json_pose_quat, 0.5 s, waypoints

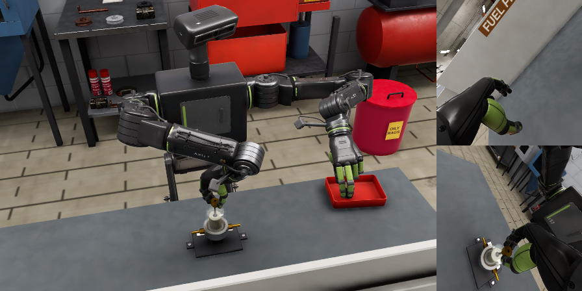R 415 -38 169, 0 0 -100, -82 -58 0, 17, tips 16 30 124, 23 62 125, 6 62 126, -10 43 56, -22 42 51. L 464 311 188, 32 7 -94, -93 23 -30, 68, tips 15 -5 125, 23 -88 126, 6 -89 126, -10 -40 66, -21 -39 60. Base. Camera 1215 -175 967, -79 15 -60, 21 98 -4
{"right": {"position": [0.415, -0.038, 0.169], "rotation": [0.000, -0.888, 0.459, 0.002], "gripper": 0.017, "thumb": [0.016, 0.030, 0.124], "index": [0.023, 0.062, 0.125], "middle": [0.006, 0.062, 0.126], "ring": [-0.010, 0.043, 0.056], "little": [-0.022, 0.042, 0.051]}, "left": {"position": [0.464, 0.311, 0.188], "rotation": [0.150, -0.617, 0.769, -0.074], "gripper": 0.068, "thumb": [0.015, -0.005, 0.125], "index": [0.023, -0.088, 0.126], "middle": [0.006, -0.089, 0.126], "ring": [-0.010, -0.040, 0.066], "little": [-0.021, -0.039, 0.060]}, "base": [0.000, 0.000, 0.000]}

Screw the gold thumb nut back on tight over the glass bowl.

{"right": {"position": [0.414, -0.041, 0.169], "gripper": 0.002, "thumb": [0.017, 0.048, 0.118], "index": [0.022, 0.052, 0.121], "middle": [0.006, 0.054, 0.122], "ring": [-0.010, 0.043, 0.055], "little": [-0.021, 0.041, 0.052]}, "left": {"position": [0.464, 0.308, 0.189], "thumb": [0.015, -0.006, 0.125], "little": [-0.022, -0.040, 0.059]}}
